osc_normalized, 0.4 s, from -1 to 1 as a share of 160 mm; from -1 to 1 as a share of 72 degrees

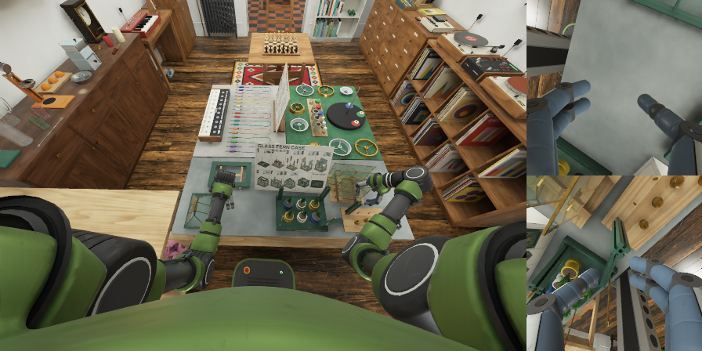R 455 -449 221, -12 15 -98, -70 -72 -2, 35, tips 0 -27 145, 12 25 146, -12 26 146. L 447 204 102, -33 -1 -94, 89 34 -31, 55, tips 0 36 145, 12 -36 147, -12 -36 146. Base. Camera 101 1 986, 51 3 -86, 5 -100 0

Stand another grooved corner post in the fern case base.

[-0.006, -0.017, -0.052, -0.003, 0.008, -0.007, 0.45, 0.000, 0.000, 0.000, 0.000, 0.000, 0.000, 0.000, 0.000, 0.000, 0.000, -0.001, -0.003, 0.000, 0.000, 0.000, 0.13, 0.000, 0.000, 0.000, 0.000, 0.000, 0.000, 0.000, 0.000, 0.000, 0.000, 0.000, 0.000]
